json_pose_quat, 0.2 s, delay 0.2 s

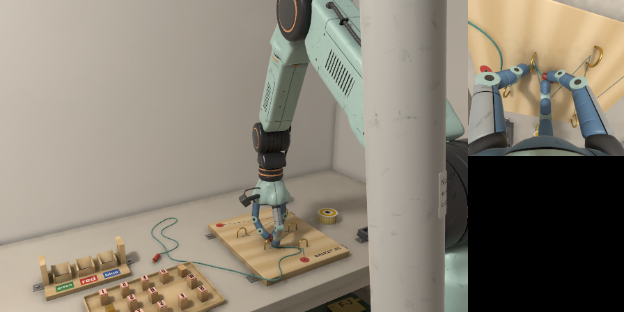R 429 -212 37, -5 3 -100, 85 -53 -6, 24, tips 0 -40 146, 10 4 147, -9 4 147. Base. Camera -174 483 548, 69 -65 -31, -69 -72 -2
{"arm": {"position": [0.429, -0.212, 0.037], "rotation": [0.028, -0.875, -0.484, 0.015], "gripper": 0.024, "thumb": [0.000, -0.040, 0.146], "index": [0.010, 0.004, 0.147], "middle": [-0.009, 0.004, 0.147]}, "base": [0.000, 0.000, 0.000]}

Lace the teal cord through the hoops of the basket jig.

{"arm": {"position": [0.401, -0.262, 0.038], "rotation": [0.030, -0.918, -0.394, 0.012], "gripper": 0.009, "thumb": [0.000, -0.039, 0.146], "index": [-0.001, 0.003, 0.141], "middle": [0.003, 0.002, 0.141]}}
